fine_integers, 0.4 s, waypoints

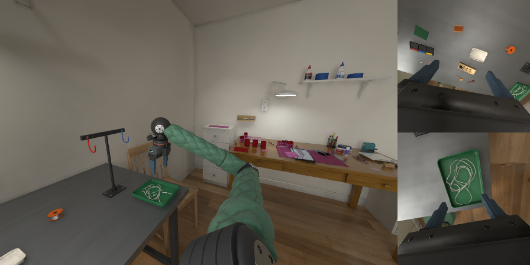R 439 -624 156, 11 -1 -99, -12 -99 0, 80. L 737 -106 286, 0 0 -100, 0 -100 0, 110. Camera 85 -95 473, 27 -94 -22, -96 -28 1
43949,-62406,15631,31269,-1911,1746,8034,73739,-10571,28610,-31402,0,20,11000

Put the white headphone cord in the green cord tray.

43040,-62304,17300,31282,-1913,1679,8034,73752,-10565,28611,-31409,2,5,11000
